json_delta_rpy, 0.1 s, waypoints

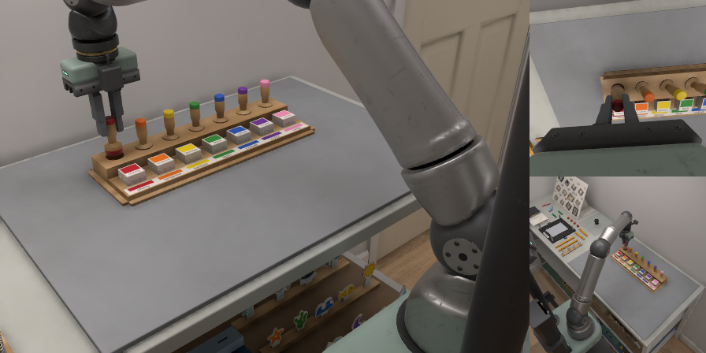R 604 212 960, 0 0 -100, 0 -100 0, 17. Camera -229 556 1371, 67 -54 -51, -64 -77 -1

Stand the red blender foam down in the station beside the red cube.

{"arm": {"position": {"x": -0.1, "y": 0.0, "z": -8.3}, "rotation": {"roll": -0.1, "pitch": 0.0, "yaw": -0.4}, "grip": 0.08}}
